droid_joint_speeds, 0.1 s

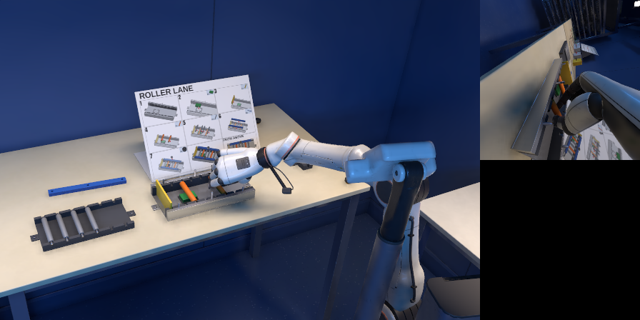R joints -23 8 105 55 48 -151, 605 381 38, 59 27 -76, -27 95 13, 7, tips 18 47 176, 23 85 178, 9 64 89, -15 61 79, -31 60 72. Torso joints 270. Base. Camera -768 633 1054, 81 -19 -55, -18 -98 7

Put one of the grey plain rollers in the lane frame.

[0.00, -0.02, 0.00, -0.02, 0.01, 0.02, 0.95, 0.018, -0.008, 0.000, -0.009, 0.005, 0.000, 0.000, -0.010, 0.046, 0.005, -0.015, 0.036, -0.001, -0.015, 0.031, 0.000, 0.000, 0.000, 0.00]
